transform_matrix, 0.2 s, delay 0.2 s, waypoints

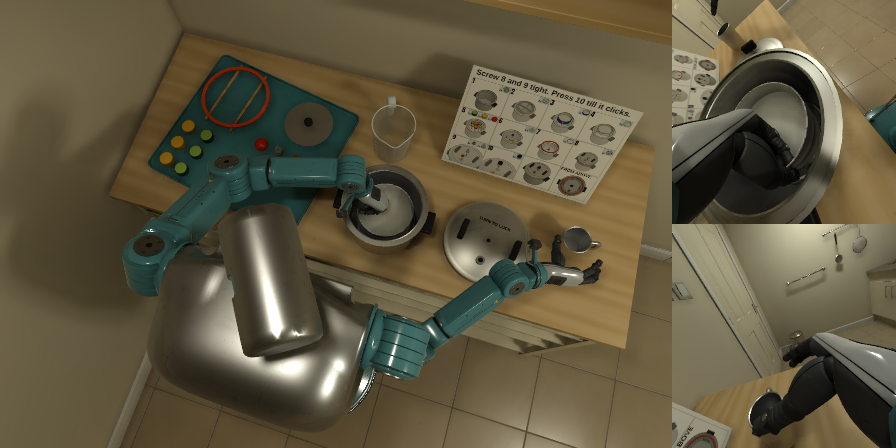R 422 -603 156, 84 -29 -45, -33 -94 0, 92, tips 15 -7 124, 21 101 125, 4 100 125. L 385 -66 91, -10 35 -93, -25 90 36, 0, tips 12 -27 125, 20 -40 114, 5 -44 115. Base. Camera -42 -202 1395, 27 14 -95, 32 -95 -5
right matrix: 0.425 -0.328 0.844 0.422 -0.147 -0.945 -0.294 -0.603 0.893 0.001 -0.449 0.156; gripper: 0.092; thumb: 0.015 -0.007 0.124; index: 0.021 0.101 0.125; middle: 0.004 0.100 0.125
left matrix: -0.964 -0.247 -0.096 0.385 -0.265 0.899 0.349 -0.066 0.000 0.362 -0.932 0.091; gripper: 0.000; thumb: 0.012 -0.027 0.125; index: 0.020 -0.040 0.114; middle: 0.005 -0.044 0.115
base: 0.000 0.000 0.000

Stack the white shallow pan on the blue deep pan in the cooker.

right matrix: 0.433 -0.322 0.842 0.422 -0.140 -0.947 -0.290 -0.603 0.891 0.008 -0.455 0.156; gripper: 0.093; thumb: 0.015 -0.008 0.124
left matrix: -0.964 -0.247 -0.096 0.385 -0.265 0.894 0.361 -0.066 -0.003 0.373 -0.928 0.096; thumb: 0.015 -0.031 0.124; index: 0.020 -0.038 0.113; middle: 0.005 -0.042 0.113
